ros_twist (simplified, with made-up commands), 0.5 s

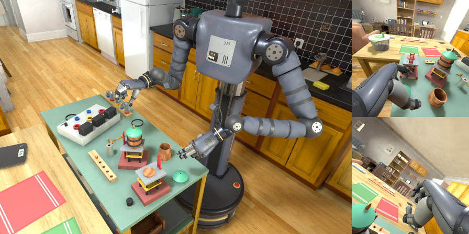R 513 -226 1016, 67 -12 -74, 73 -11 68, 16, tips 17 25 106, 17 68 108, 6 43 74, -10 40 66, -21 39 60. L 432 67 885, 5 -68 -73, -100 -7 -1, 74, tips 15 -2 124, 24 -91 125, 6 -91 125, -10 -40 66, -21 -39 60. Base. Camera 1061 444 1547, -67 -47 -57, -60 80 6

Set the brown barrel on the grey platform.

right_twist: {linear: {x: -0.012, y: -0.184, z: 0.039}, angular: {x: 0.86, y: -0.04, z: -0.62}}
right_gripper: {position: 0.016}
right_thumb: {thumb_x: 0.000, thumb_y: 0.000, thumb_z: 0.000}
right_index: {index_x: 0.000, index_y: 0.000, index_z: 0.000}
right_middle: {middle_x: 0.000, middle_y: 0.000, middle_z: 0.000}
right_ring: {ring_x: 0.000, ring_y: 0.000, ring_z: 0.000}
right_little: {little_x: 0.000, little_y: 0.000, little_z: 0.000}
left_twist: {linear: {x: -0.027, y: -0.170, z: -0.098}, angular: {x: 0.02, y: 0.01, z: -0.42}}
left_gripper: {position: 0.074}
left_thumb: {thumb_x: 0.000, thumb_y: 0.000, thumb_z: 0.000}
left_index: {index_x: 0.000, index_y: 0.000, index_z: 0.000}
left_middle: {middle_x: 0.000, middle_y: 0.000, middle_z: 0.000}
left_ring: {ring_x: 0.000, ring_y: 0.000, ring_z: 0.000}
left_little: {little_x: 0.000, little_y: 0.000, little_z: 0.000}
cmd_vel: {linear: {x: 0.000, y: 0.000}, angular: {z: 0.000}}
